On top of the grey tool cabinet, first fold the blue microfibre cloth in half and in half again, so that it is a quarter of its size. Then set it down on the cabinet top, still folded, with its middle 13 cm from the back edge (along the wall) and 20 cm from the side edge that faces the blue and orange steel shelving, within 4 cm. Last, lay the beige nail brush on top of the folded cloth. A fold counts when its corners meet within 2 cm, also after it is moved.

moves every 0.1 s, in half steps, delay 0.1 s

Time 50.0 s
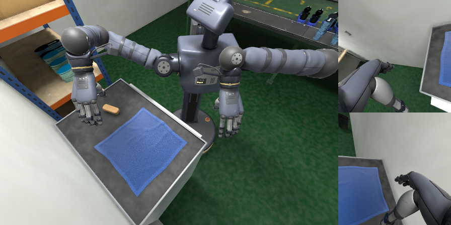C557 R436613330500600500504500400096t515488623i521606624m504606625r487607622l472604602e417600423 L542626321500600500496500600096t515512623i521394624m504394625r487393622l472396602e622588351

hold
R500498500 L500498500
R500490500e500492500 L500490500e500492500
R500482500e500482500 L501482502e500482500
R501474502e500472500 L501474502e500472500
R502466501e500466500 L501466502e500464500
R502458499e500458500 L502458499e500460500
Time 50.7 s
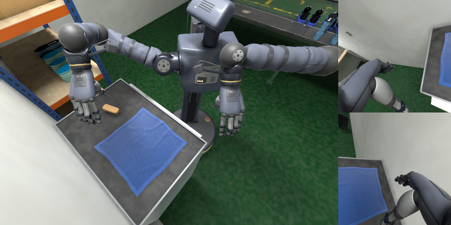C557 R436609330500600500504500400096t515488623i521606624m504606625r487607622l472604602e417597423 L542622321500600500496500600096t515512623i521394624m504394625r487393622l472396602e622585351

R500450500e502454499 L502450499e500456500
R500446500e504450499 L500446500e499454502
R500452500e502454499 L500452500e499456502
R500458500e500460500 L500460500e500460500
R500460500e500462500 L500462500e500460500
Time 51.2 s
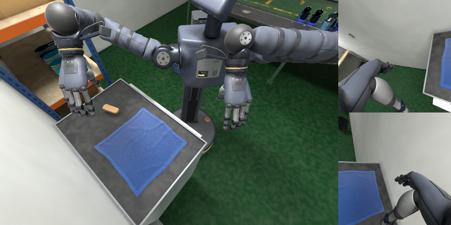C557 R436596329500600500504500400096t515488623i521606624m504606625r487607622l472604602e417584422 L542609321500600500496500600096t515512623i521394624m504394625r487393622l472396602e622573351

R500462500e498462501 L500462500e500460500
R500460500e500460500 L500460500e500460500
R501462502e500460500 L500460500e500462500
R501462502e500462500 L500462500e500462500
R500462500e500462500 L500462500e500462500
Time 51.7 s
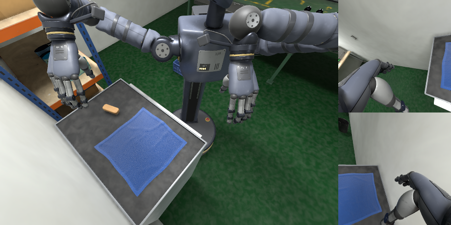C557 R436586330500600500504500400096t515488623i521606624m504606625r487607622l472604602e417574422 L542599321500600500496500600096t515512623i521394624m504394625r487393622l472396602e622562351

R500462500e500462500 L500462500e500462500
R502462499e500462500 L502462499e502462499
R502462499e500462500 L502462501e502462499
R500462500e500462500 L501462502e500462500
R500462500e500462500 L500462500e500462500
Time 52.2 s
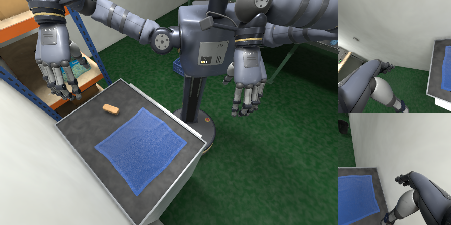C557 R436575329500600500504500400096t515488623i521606624m504606625r487607622l472604602e417564422 L542588321500600500496500600096t515512623i521394624m504394625r487393622l472396602e622552351

R500462500e500462500 L500462500e500462500
R500462500e498462501 L500462500e500462500
R501460502e500460500 L500460500e500460500
R501458502e500460500 L500460500e500460500
R500462500e500462500 L501462502e500460500
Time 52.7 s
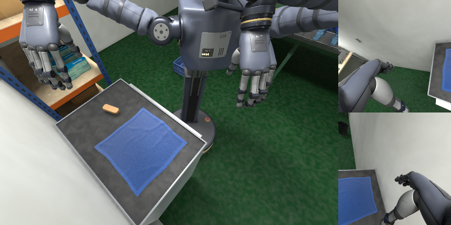C557 R436565329500600500504500400096t515488623i521606624m504606625r487607622l472604602e417553422 L542578321500600500496500600096t515512623i521394624m504394625r487393622l472396602e622542351

R500462500e498462501 L501462502e502462499
R502460499e500460500 L502460499e502460499
R502458499e500460500 L502460499e500460500
R500460500e500460500 L500460500e500460500
R501460502e500460500 L500460500e500460500
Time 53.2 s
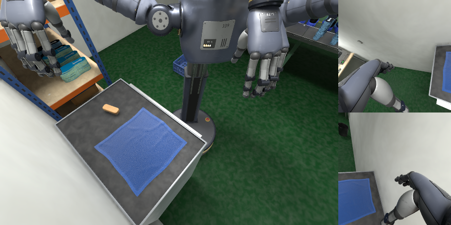C557 R436554329500600500504500400096t515488623i521606624m504606625r487607622l472604602e417542422 L542567321500600500496500600096t515512623i521394624m504394625r487393622l472396602e622531351

R501460502e500460500 L500460500e500460500
R500464500e498464501 L500464500e502462499
R500472500e496468501 L500472500e501464498
R500480500e496478501 L500482500e501474498
R502488499e498488501 L500490500e502486499
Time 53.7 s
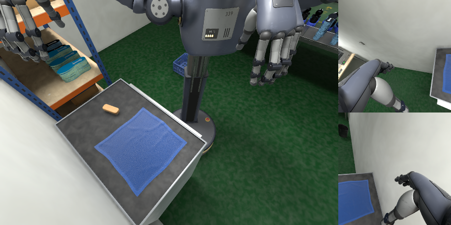C557 R436545330500600500504500400096t515488623i521606624m504606625r487607622l472604602e417532423 L542558321500600500496500600096t515512623i521394624m504394625r487393622l472396602e622520351

Le500498500
hold
hold
hold
hold
Re493512491
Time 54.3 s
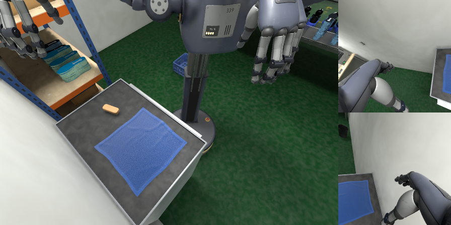C557 R436543329500600500504500400096t515488623i521606624m504606625r487607622l472604602e417531423 L542557321500600500496500600096t515512623i521394624m504394625r487393622l472396602e622519351

R500500500e487524483
R498502499t500502501i500498501m500498500r500498500l500498501e484530480
R491522490502498499500t500510501i500490501m500489500r500489500l500492504e483534478 L502502499
R483548478502494499500t500511501i500489501m500488500r500488500l500492504 L506506500
R478572467503492497500t500513500i500488500m500488500r500489500 L512512499
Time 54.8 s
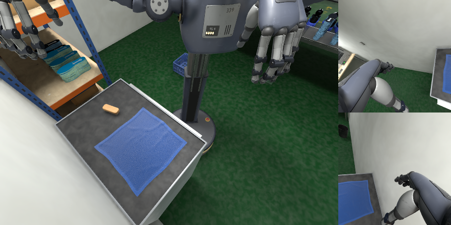C557 R435545329500600500504500400096t515491624i521602625m504603625r488603622l472601604e413537418 L542557321500600500496500600096t515512623i521394624m504394625r487393622l472396602e622519351

R479586460503490497500t500512500i500489500m500488500r500488500l501494503 L518518497
R484594457503488497500t500513500i500488500m500488500r500488500l501487503 L526526497
R490596457504486499500t500513500i500488500m500488500r500488500e490544478 L532532497
R499598459504486499500t500505500i500495500m500495500r500495500e494534479 L541540497
R508596462504486499500t500503500i500495500m500495500r500495500l500496500 L547546497
